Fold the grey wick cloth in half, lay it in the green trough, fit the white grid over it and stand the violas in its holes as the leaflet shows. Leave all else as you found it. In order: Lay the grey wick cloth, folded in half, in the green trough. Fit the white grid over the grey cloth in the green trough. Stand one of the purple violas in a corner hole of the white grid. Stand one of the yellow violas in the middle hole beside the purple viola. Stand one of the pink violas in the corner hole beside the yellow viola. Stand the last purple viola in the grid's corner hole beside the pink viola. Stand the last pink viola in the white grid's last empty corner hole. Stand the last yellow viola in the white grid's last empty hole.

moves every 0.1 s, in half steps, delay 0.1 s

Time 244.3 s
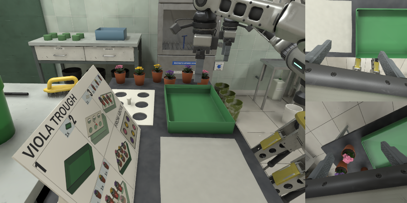C528 R588566488500600500477500403110e635523542 L537557400500600500523500597110e591518355

hold
R500502500
Re499494502 L500502500e500494496
Re499488504 Le498488493
Re498484506 Le497482490
Re497482507 Le497480490
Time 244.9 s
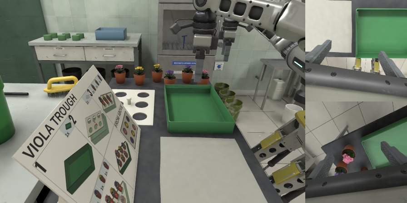C528 R588567488500600500477500403110e635522542 L537557400500600500523500597110e591516355

Re497478507 Le496476490
Re495476507 Le496474490
Re496476505 Le496474490
Re496478505 L500500500e497476492
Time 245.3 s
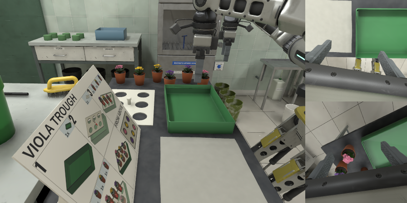C528 R588567488500600500477500403110e634517543 L537557400500600500523500597110e590511353

Re499480504 Le496480494
R500498500e499484504 Le498484495
Re499490502 L500498500
L500498500
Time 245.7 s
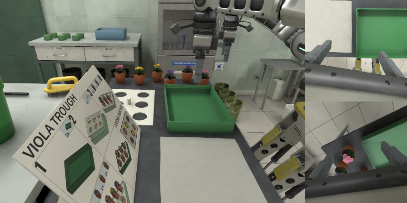C528 R588567488500600500477500403110e634513544 L537557400500600500523500597110e589507351

hold
hold
hold
B501500502
B503500510
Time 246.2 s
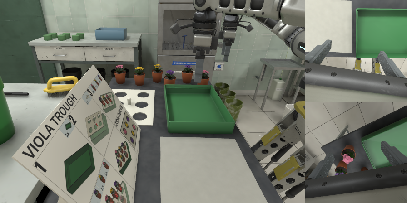C528 R588567488500600500477500403110e634512544 L537557400500600500523500597110e589506351

B507500521
L499500497 B511500533
B515501543
R498500499 L499502497 B518501552
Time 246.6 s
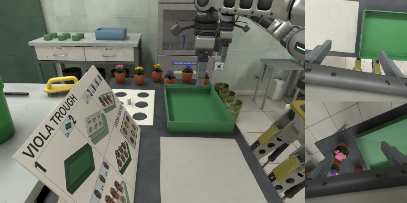C528 R581566482500600500484500401110e625512542 L536556391500600500516500599110e591506347

R499500497 B520501560
L501500498 B522501567
B524502572
L501500498 B526502576
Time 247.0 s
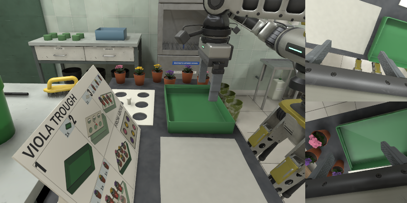C528 R564566466500600500503500400110e598512533 L537557368500600500497500600110e599506335

R499500497 B526502579
B526502580
B526502579
B526502576
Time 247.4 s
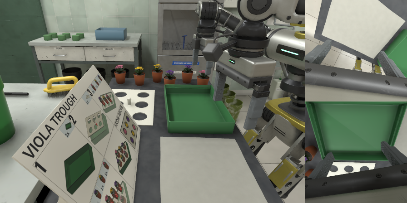C528 R548567440500600500526500404110e565512514 L545557339500600500474500596110e613506322

B524501572
B522501566
B520501559
R499500502 B517501551
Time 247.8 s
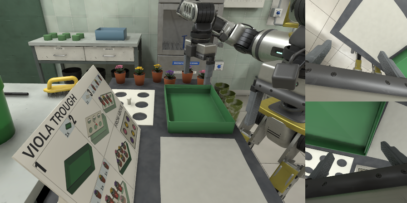C528 R539567415500600500546500411110e539512490 L557557316500600500454500589110e627506313

R499500502 B514501542
L499498502 B510500531
B507500520
B503500509
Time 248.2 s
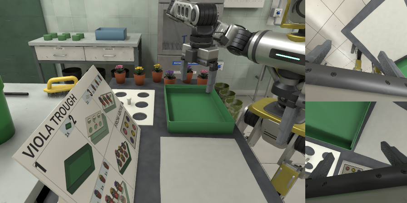C528 R536567401500600500556500417110e526512474 L565557304500600500444500583110e637506309

R499500502 L497500501
L499500502
hold
R500500500
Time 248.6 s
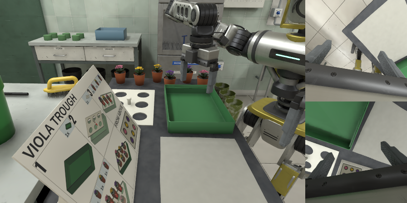C528 R536567401500600500557500418110e525512472 L566557304500600500444500583110e638506309

hold
hold
R488520471500510500491 L500510511500484500496
R475542443500520500481 L501522520500468500493
R465558426500526500500 L499528523500460500500
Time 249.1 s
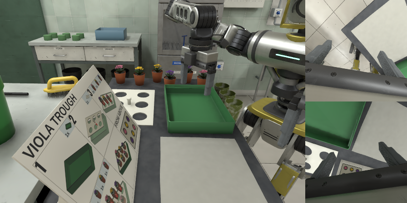C528 R534569397500600500553500415091e524513470 L566558305500600500437500578103e638506309

R463560421500530500489 L501526524500460500496
R464562417499530502500 L500524526500460500500
R462562416499530502489e504526415 L501526524500460500497
R462562416497530501500e508530415 L501526524500462500500
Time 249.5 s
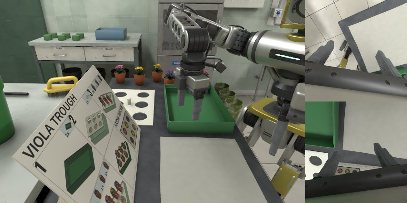C528 R527582379500600501533500406069e523518453 L566564310500600500417500556096e638506309

R462562416497532501490 L500526526502462501496
R462562416499532502500 L500526526502460501500
R462562416500530500491 L501526524500460500497
R466558422500526500500 L501526524500460500500
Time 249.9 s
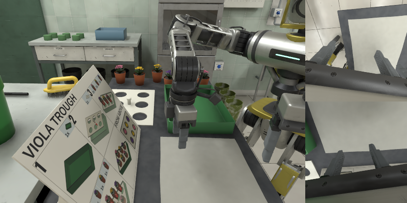C528 R519596362500600501511501401050e526526434 L566569316500600500404500529089e638506309

R470548434497524501500 L501526524500462500496e494514493
R481528460 L501526524500462500500e494516493
R493510486499506502500 L499524523500460500497
L500524526500460500500
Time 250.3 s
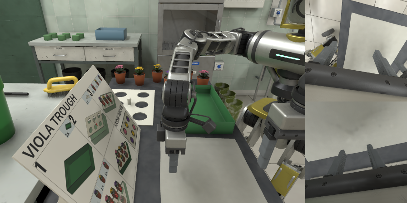C528 R514604350500600500497500400050e532536419 L566575321500600500400500501082e637508309

L500526526500460500496
L501526524500460500500
L501526524500462500497e491512494
L501524524500462500500e491514494
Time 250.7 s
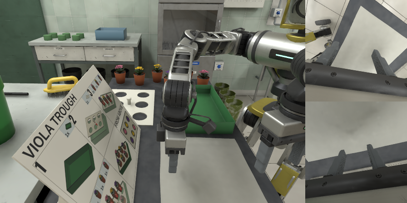C528 R514604350500600500496500400050e533537419 L566581326500600500404500471075e634507309

L501526524502460501496e489506500
R500500500 L499526523500460500500
L500526526500460500497
L500526526500460500500
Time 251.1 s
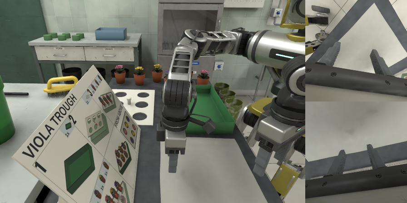C528 R514604350500600500496500400050e532536419 L566586331500600500417500445068e632509309

L501526524500462500496e488514497
L501526524500462500500e489518496
L501526524500460500497e486508503
L500524526500460500500e484498509
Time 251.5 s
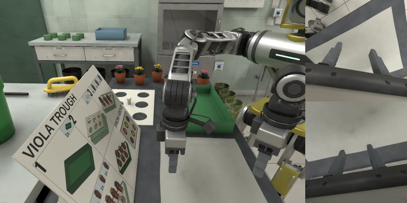C528 R514604350500600500496500400050e533537419 L567592337500600500436500423061e629511310

L499524523500460500496e484496509
L499526523500460500500
L501526524500462500497e483506504
L501526524500462500500e483508504
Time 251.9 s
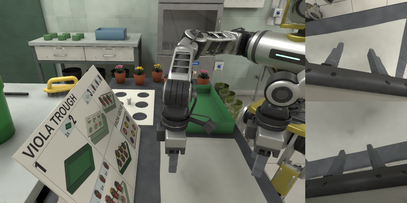C528 R514604350500600500496500400050e533536419 L567597342500600500462500408054e624511312

L501526524499460502496
L500526526499460502500
L501524524500464500500e484520498
L501514513500478500500e492524493
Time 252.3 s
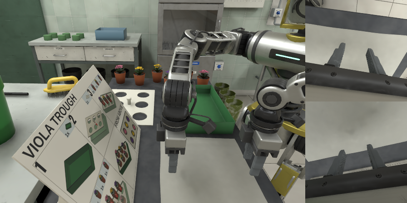C528 R514604350500600500496500400050e533536419 L567603347500600499490499401050e620512314

L501504503502490501500
hold
L499500502500500500500
hold
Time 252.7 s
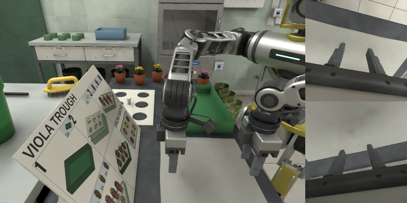C528 R514604350500600500496500400050e533536419 L567604349500600500497500400050e620515312

hold
R500522500 L501522498
R501544498 L501542498
R501552498500498500500 L501550498
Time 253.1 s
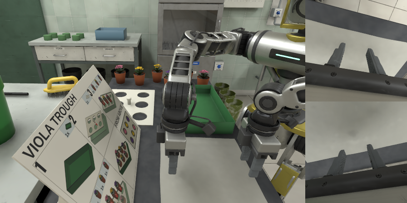C528 R514607350500600500496500400050e533537419 L567607349500600500497500400050e619515312

R501546498 L501546498e487532495
R502536501 L502534501e492534493
R502524501500500500494 L500522500500500500494e497530492
R500512500 L498512499e500514496
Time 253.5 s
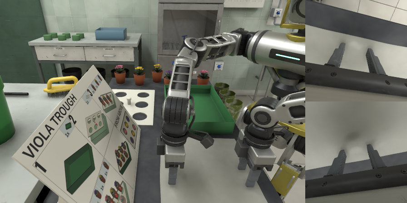C528 R514616350500600500497500400049e533543418 L567616348500600500497500400048e616522312

R498506499500500500490 L498508499500500500490
R496506499
R496506500500500500490 L497506497500500500490
R496506500500500500490 L496506499500500500490
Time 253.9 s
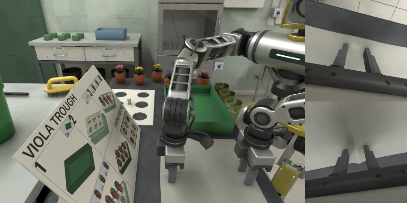C528 R514616350500600500497500400026e533544417 L567616349500600500497500400028e616524311

R496506500500500500490 L496508499500500500490
R494506500500500500490 L494508498500500500490
R494506500500500500491 L494506498500500500491
R494506500500500500492 L494506498500500500491
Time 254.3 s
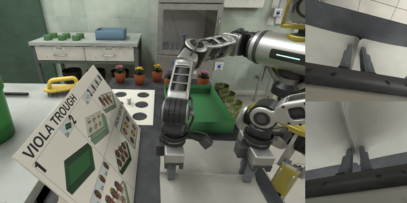C528 R514616350500600500497500400007e533544417 L567616348500600500497500400010e616524311

R496506500500500500495 L496508500500500500495
L496508500500500500495
hold
hold
